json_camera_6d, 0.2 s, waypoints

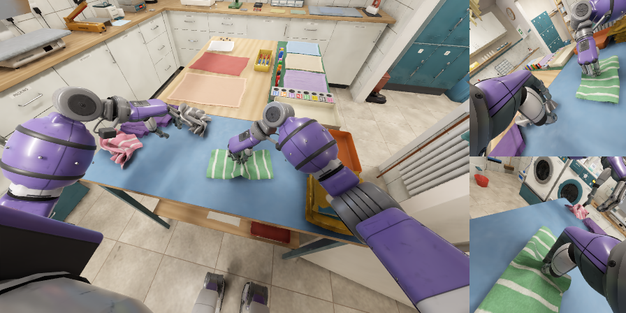R 18 18 576, 0 60 80, -100 4 -3, 3, tips 13 33 125, 17 49 125, 3 53 126, -13 47 122. L -205 -87 510, 19 44 88, -71 68 -19, 34, tips 15 -22 125, 21 -71 125, 4 -71 125, -13 -72 122. Base. Camera 501, 0 -60 -80
{"right": {"position": [0.018, 0.018, 0.576], "rotation": [0.049, 0.802, -0.595, -0.999, 0.040, -0.028], "gripper": 0.003, "thumb": [0.013, 0.033, 0.125], "index": [0.017, 0.049, 0.125], "middle": [0.003, 0.053, 0.126], "ring": [-0.013, 0.047, 0.122]}, "left": {"position": [-0.205, -0.087, 0.510], "rotation": [0.680, 0.588, -0.438, -0.708, 0.681, -0.187], "gripper": 0.034, "thumb": [0.015, -0.022, 0.125], "index": [0.021, -0.071, 0.125], "middle": [0.004, -0.071, 0.125], "ring": [-0.013, -0.072, 0.122]}, "base": [0.000, 0.000, 0.000]}

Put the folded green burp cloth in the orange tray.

{"right": {"position": [0.018, 0.007, 0.560], "rotation": [0.048, 0.802, -0.596, -0.999, 0.039, -0.028], "gripper": 0.000, "thumb": [0.018, 0.059, 0.116], "index": [0.019, 0.036, 0.120], "middle": [0.004, 0.046, 0.123], "ring": [-0.013, 0.047, 0.122]}, "left": {"position": [-0.205, -0.086, 0.510], "rotation": [0.680, 0.588, -0.438, -0.708, 0.681, -0.187], "gripper": 0.033, "thumb": [0.015, -0.022, 0.124], "index": [0.021, -0.070, 0.125], "middle": [0.004, -0.071, 0.125], "ring": [-0.013, -0.072, 0.122]}, "base": [0.000, 0.000, 0.000]}
